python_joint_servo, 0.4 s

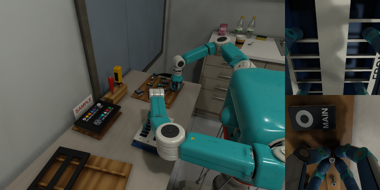R joints 44 92 -59 106 -89 70 86, 385 -487 29, 0 1 -100, -49 87 1, 14, tips 0 -13 123, 14 0 123, 0 14 123, -14 0 123. L joints 87 11 -76 71 -96 86 -69, 452 -48 54, -1 0 -100, -82 -57 0, 105, tips 0 60 123, 59 0 124, 0 -58 124, -58 0 124. Torso joints 400. Base. Camera 349 615 757, 20 -78 -59, -97 -25 0
right.servo_j([0.773, 1.603, -1.036, 1.852, -1.561, 1.215, 1.506])
right.gripper.move(0.014)
right.move_thumb(0.000, -0.013, 0.123)
right.move_index(0.014, 0.000, 0.123)
right.move_middle(0.000, 0.014, 0.123)
right.move_ring(-0.014, 0.000, 0.123)
left.servo_j([1.511, 0.198, -1.323, 1.241, -1.674, 1.494, -1.205])
left.gripper.move(0.105)
left.move_thumb(0.000, 0.060, 0.123)
left.move_index(0.059, 0.000, 0.124)
left.move_middle(0.000, -0.058, 0.124)
left.move_ring(-0.058, 0.000, 0.124)
torso.move(0.400)
base.move(0.000, 0.000, 0.000)

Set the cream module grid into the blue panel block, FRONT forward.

right.servo_j([0.774, 1.601, -1.036, 1.851, -1.563, 1.215, 1.507])
right.gripper.move(0.000)
right.move_thumb(0.000, -0.005, 0.123)
right.move_index(0.006, 0.000, 0.123)
right.move_middle(0.000, 0.006, 0.123)
right.move_ring(-0.006, 0.000, 0.123)
left.servo_j([1.510, 0.198, -1.323, 1.240, -1.674, 1.493, -1.206])
left.gripper.move(0.115)
left.move_thumb(0.000, 0.064, 0.123)
left.move_index(0.064, 0.000, 0.124)
left.move_middle(0.000, -0.063, 0.124)
left.move_ring(-0.062, 0.000, 0.124)
